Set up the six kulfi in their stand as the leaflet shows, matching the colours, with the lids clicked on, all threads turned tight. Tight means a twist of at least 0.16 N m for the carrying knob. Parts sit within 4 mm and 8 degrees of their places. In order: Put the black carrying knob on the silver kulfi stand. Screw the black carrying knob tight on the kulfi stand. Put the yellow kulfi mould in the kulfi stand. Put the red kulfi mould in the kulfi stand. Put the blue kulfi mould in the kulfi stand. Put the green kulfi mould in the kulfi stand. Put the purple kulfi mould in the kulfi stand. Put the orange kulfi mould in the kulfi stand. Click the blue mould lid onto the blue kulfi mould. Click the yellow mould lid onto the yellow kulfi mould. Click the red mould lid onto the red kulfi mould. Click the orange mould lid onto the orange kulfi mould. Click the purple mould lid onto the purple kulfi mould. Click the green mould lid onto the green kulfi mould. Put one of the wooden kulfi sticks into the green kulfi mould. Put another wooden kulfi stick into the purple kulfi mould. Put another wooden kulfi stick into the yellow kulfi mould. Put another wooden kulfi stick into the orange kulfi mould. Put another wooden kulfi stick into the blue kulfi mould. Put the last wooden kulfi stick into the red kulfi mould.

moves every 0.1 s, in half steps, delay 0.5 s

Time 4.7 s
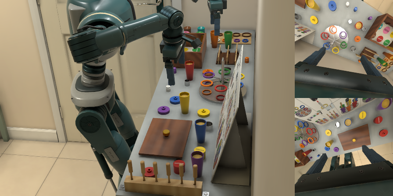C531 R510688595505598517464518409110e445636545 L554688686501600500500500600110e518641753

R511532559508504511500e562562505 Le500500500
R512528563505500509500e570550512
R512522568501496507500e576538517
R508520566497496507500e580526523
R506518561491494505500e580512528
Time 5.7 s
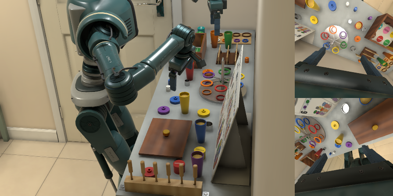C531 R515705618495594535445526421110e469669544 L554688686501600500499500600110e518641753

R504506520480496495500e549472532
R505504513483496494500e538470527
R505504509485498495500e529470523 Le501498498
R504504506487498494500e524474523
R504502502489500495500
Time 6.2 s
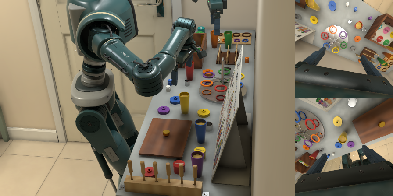C531 R516708631493598520449514415110e488667553 L554688686501600500500500600110e519641753

R502500501493500497500e509484509
R502500501496500498500
hold
hold
hold
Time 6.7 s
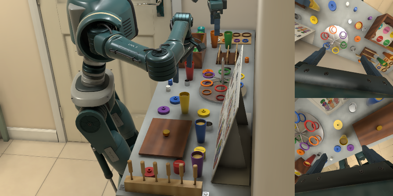C531 R518709634498600504452503412110e498659560 L554688686501600500500500600110e519641753

R500508500500500500460 L497502505500498500486
R500536500500500500460 L491510533500490500500
R498566499500500500460 L484520566500478500471
R498574499500500500460 L477528593500464500500
R497564501500498500467 L472530609500452500468
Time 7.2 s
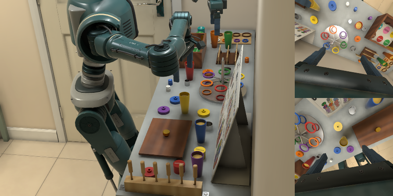C531 R518709635500600500452500412110e499657561 L554688686501600500499500600110e518641753

R499536502 L469532614502442501500
R500512500 L469532614501436503476
L469534614499432502500e431514587
L469534614500428500500
L469532614502426501500
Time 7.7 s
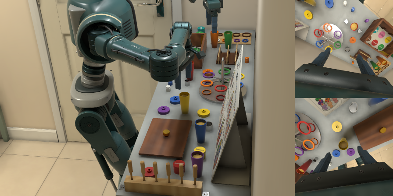C531 R518721634500600500452500412078e500663561 L551692699501600500484500599079e515643765

L469532614502424501500
L471532615502422501500
L469534614502422501500
L470534612500424500500
L470532612500426500500
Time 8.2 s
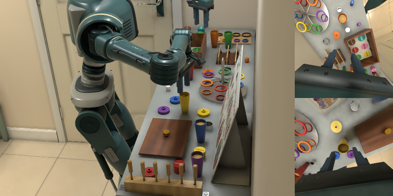C531 R518725634500600500453500412054e500665561 L543700729501600500431501572046e497648790

L469532614502430501500
L469534614502436501500
L472540613502442501500
L472550604500448500500
L476564586500458500500
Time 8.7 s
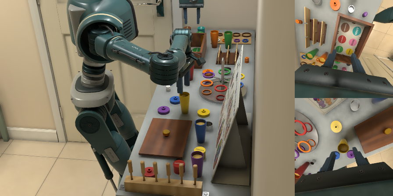C531 R518725634500600500453500412054e500665561 L535709760501600500400501509046e475656805

L483576563502470501500
L492574534502484501500
L497562510
L500536500501500498500
hold
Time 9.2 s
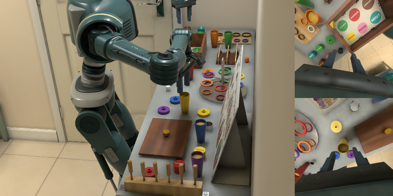C531 R518725634500600500453500412054e500665561 L528720790500600500412500453046e455661810

hold
hold
L498516504
L495534506
L495546506
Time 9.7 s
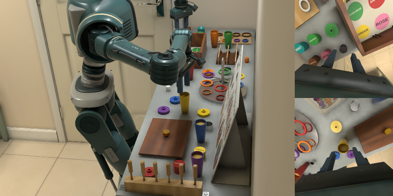C531 R518725634500600500453500412054e500665561 L526736798500600500419500441046e454663810

L498548504
L499544502
L500534500
L500522500
L500514500
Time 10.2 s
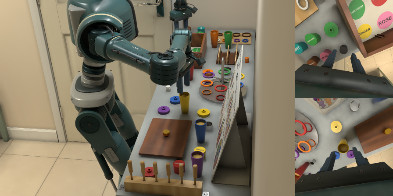C531 R518725634500600500453500412054e500665561 L525740799500600500419500441046e454663810

hold
hold
L500500500500500500460
L500500500500500500460
L500500500500500500460
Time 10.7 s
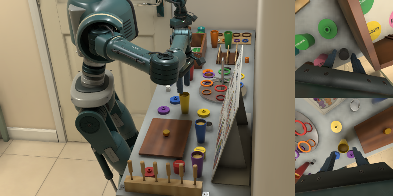C531 R518725634500600500453500412054e500665561 L525750799500600500419500441046e457665810

hold
hold
hold
hold
hold
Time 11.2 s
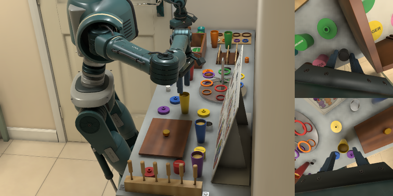C531 R518725634500600500453500412054e500665561 L525751799500600500419500441033e457665810

L500462500
L500420500
L501390498500498500500
L503380495499496502500
L506376478499484502500
L512384457500468500500
L521406425500456500500
L528430400499450502500
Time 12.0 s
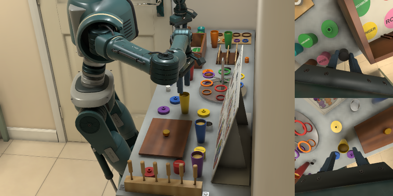C531 R518725634500600500453500412054e500665561 L525743800500600500419500441031e454664810

L532454384501446503500
L534472379500440500500e583480480
L533486376500436500500e588476474
L534492374500432500500
L535498373500430500500
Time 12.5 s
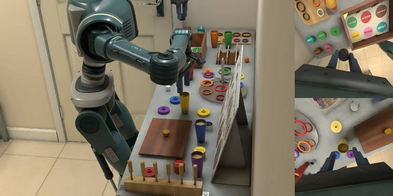C531 R518725634500600500453500412054e500665561 L527713790501600500433501425031e454661810

L535500373498428499500
L534502374498426499500
L534502374500426500500e592482429
L535502373500426500500
L534502374501428498500
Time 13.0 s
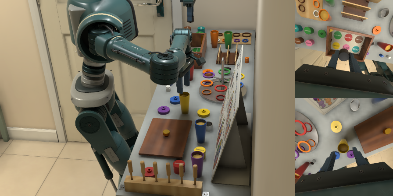C531 R518725634500600500453500412054e500665561 L536705755500600501489501401031e482656801

L532504373501432498500
L534504374498434499500
L534502374498438499500
L534502374501444498500
L534502374501450498500
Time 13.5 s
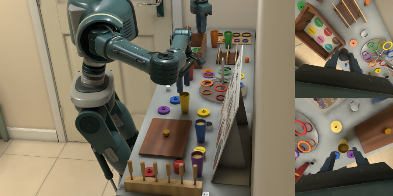C531 R518725634500600500453500412054e500665561 L544705724499600500547500412031e502653786

L533502381498456499500
L528502400498468499500
L521502428499480497500
L511500463
L505500489
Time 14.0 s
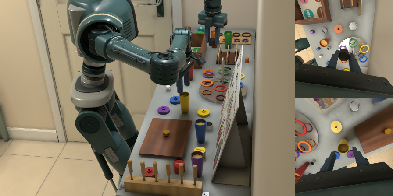C531 R518725634500600500453500412054e500665561 L553706690500600500588501453031e519651757

L502500501500500500500
hold
L501500503
L504502511
L506506521
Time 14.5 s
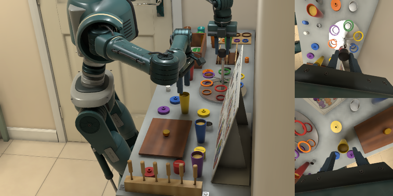C531 R518725634500600500453500412054e500665561 L559707667500600500597500476031e523652734

L506510521
L504512515
L501512507
L501512503
L500512500
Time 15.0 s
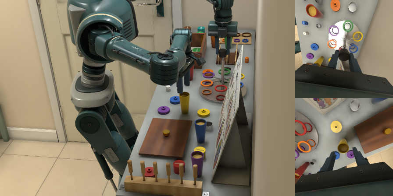C531 R518725634500600500453500412054e500665561 L559707669500600500597500476031e523652734

L500512500
L500512500
L500510500
hold
hold
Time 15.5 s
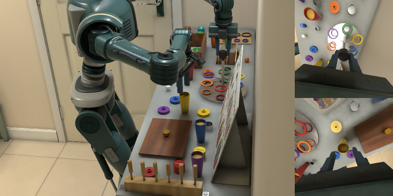C531 R518725634500600500453500412054e500665561 L560710671500600500597500476031e523654737

L502502501500528500500
L502502501500560500500
L502502501500588500500
L504502502500608500500
L504502502500618500500
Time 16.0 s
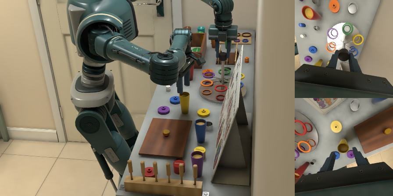C531 R518725634500600500453500412054e500665561 L560712671500600500597500476031e523655737

L504502500498618499500
L503502499498618499500
L503502499498618499500
L503502499497620501500
L503502499497620501500
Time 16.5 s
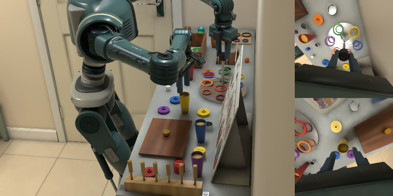C531 R518725634500600500453500412054e500665561 L560712671500600500559500419031e523656737

L504502497497618501500
L504502497498618499500
L502500496497620501500
L502500496497620501500
L501500498497618501500
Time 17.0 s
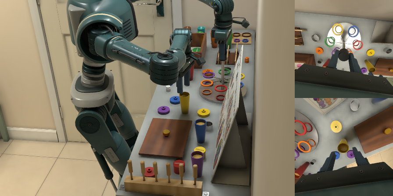C531 R518725634500600500453500412054e500665561 L560712671500600500455500410031e524657736

L501500498497618501500
L501500498497618501500
L501500498497620501500
L499500497499620502500
L499500497499618502500
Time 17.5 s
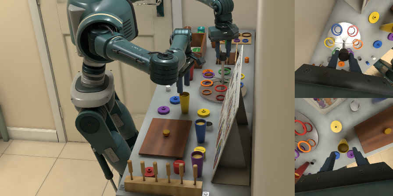C531 R518725634500600500453500412054e500665561 L560712671500600501400500498031e524658736

L498500499497618501500
L500500500499620502500
L500500500499620502500
L500500500497614501500
L500500500498598499500
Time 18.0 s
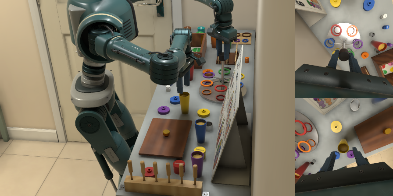C531 R518725634500600500453500412054e500665561 L560712671500600500452500587031e524659737

L500500500497578501500
L500500500497544501500
hold
hold
L500500500499500502510
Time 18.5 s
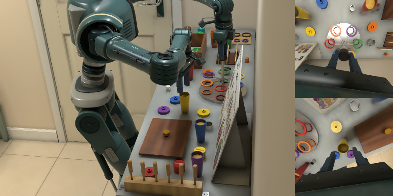C531 R518725634500600500453500412054e500665561 L560712671500600501553499585031e524659737

hold
hold
L500500500500500500500
L500500500500496500500
L500500500500472500500
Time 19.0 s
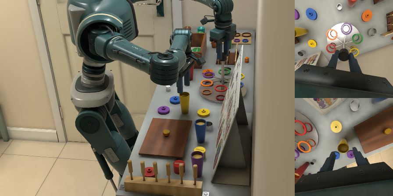C531 R518725634500600500453500412054e500665561 L560712671500600500574500568031e524660737

L500500500500442500500
L500500500500412500500
L500500500500392500500
L500500500502384501500
L500500500502382501500e499488497
L500500500503382499500
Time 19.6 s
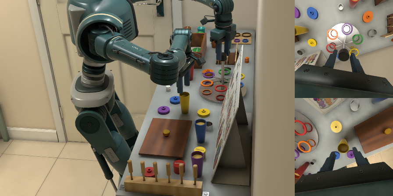C531 R518725634500600500453500412054e500665561 L560712671500600500568500573041e524660737

L500500500501382498500
L500500500500382500500
L500500500500382500500
L500500500500382500500
L500500500500382500500
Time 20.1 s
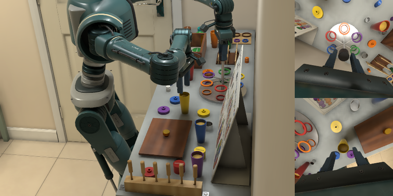C531 R518726634500600500453500412054e500665561 L560713671500600500479500598041e524659737

L500500500500382500500
L500500500502382501500
L500500500502382501500
L502500501500382500500
L500500500501382498500
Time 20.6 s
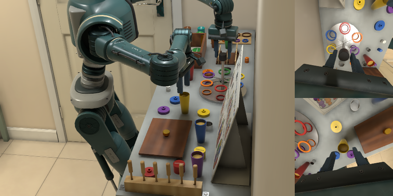C531 R518725634500600500453500412054e500666561 L560712671500600500404500528041e523657737

L500500500502382501500
L501500498502382501500
L500502500502382501500
L500502500500382500500
L500500500501384498500
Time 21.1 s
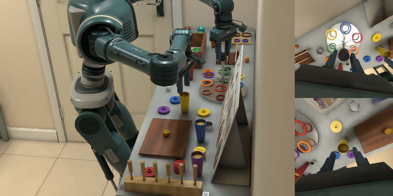C531 R518725634500600500453500412054e500666561 L560713671500600500431500428041e523657737

L500500500503400499500
L501500498500424500460
L500500500500458500500
L500500500500486500500
L501500498500498500500
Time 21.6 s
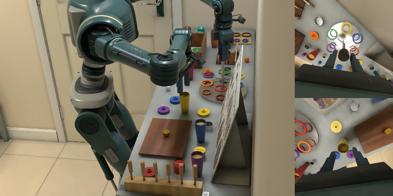C531 R518725634500600500453500412054e500666561 L560713671500600500532500405041e523655737

hold
hold
L501500498500530500500
L501500498500562500500
L501500498500590500500
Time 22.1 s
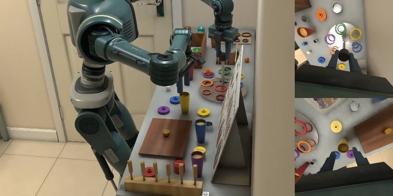C531 R518725634500600500453500412054e500666561 L560713671500600500578500437031e523654736

L501500498498608499500
L501500498497618501500
L500500500499618502500
L500500500498618499500
L500500500498618499500
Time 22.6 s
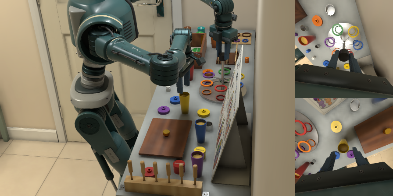C531 R518725634500600500453500412054e500666561 L560713671500600500557500418031e523655736

L500500500497618501500
L500500500497618501500
L500500500499618502500
L500500500499618502500
L502500501499620502500
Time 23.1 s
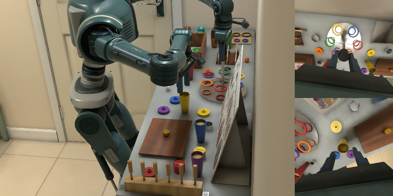C531 R518725634500600500453500412054e500666561 L560713671500600500455501411031e523657736

L502500501499620502500
L502500501499618502500
L502500501499616502500
L502500501499618502500
L502500501499618502500
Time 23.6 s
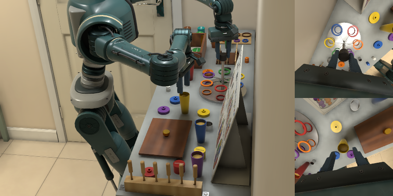C531 R518725634500600500453500412054e500666561 L560713671501600500400501498031e524658737

L502500501499618502500
L502500501500618500500
L503500499500618500500
L503500499500616500500
L503500499498600499500
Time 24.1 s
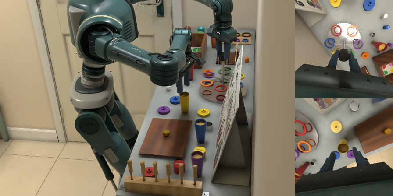C531 R518725634500600500453500412054e500666561 L560713671500600500461500592031e524659737

L503500499500576500500
L503500499500544500500
hold
hold
hold
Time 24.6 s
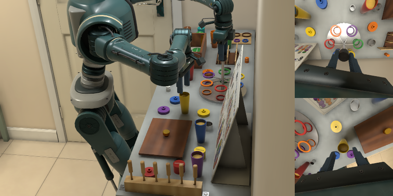C531 R518725634500600500453500412054e500666561 L560713671500600500553500585031e524660737

L503500499498498499510
hold
hold
hold
L498500499500484500500
L498500499502458501500
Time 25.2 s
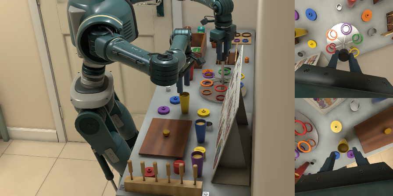C531 R518725634500600500453500412054e500666561 L560713671500600501574500567031e524660737

L500500500502428501500
L500500500500404500500
L500500500500390500500
L500500500500384500500
L500500500500384500500
